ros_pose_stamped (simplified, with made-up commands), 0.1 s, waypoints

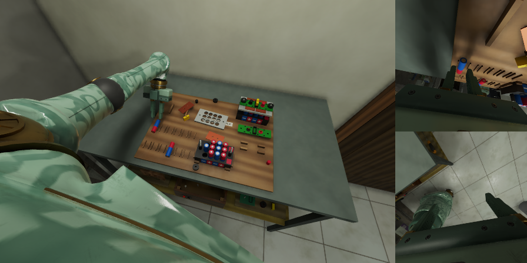R 356 -434 145, 0 0 -100, 0 -100 0, 110. L 425 446 53, -53 -17 -83, 31 -95 -1, 25. Base. Head 32 55. Camera 118 39 608, 49 31 -82, 54 -84 0
right_pose: {position: {x: 0.3555, y: -0.4339, z: 0.1448}, orientation: {x: -1.000, y: 0.000, z: 0.001, w: 0.000}}
right_gripper: {position: 0.1100}
left_pose: {position: {x: 0.4251, y: 0.4458, z: 0.0534}, orientation: {x: 0.945, y: 0.151, z: -0.287, w: 0.043}}
left_gripper: {position: 0.0248}
base: {forward: 0.0000, left: 0.0000, turn_left: 0.000}
head: {pan: 0.566, tilt: 0.957}

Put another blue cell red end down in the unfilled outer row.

right_pose: {position: {x: 0.3553, y: -0.4339, z: 0.1443}, orientation: {x: -1.000, y: 0.000, z: 0.000, w: 0.000}}
left_pose: {position: {x: 0.4249, y: 0.4455, z: 0.0516}, orientation: {x: 0.944, y: 0.151, z: -0.289, w: 0.044}}
left_gripper: {position: 0.0240}
base: {forward: 0.0000, left: 0.0001, turn_left: 0.000}
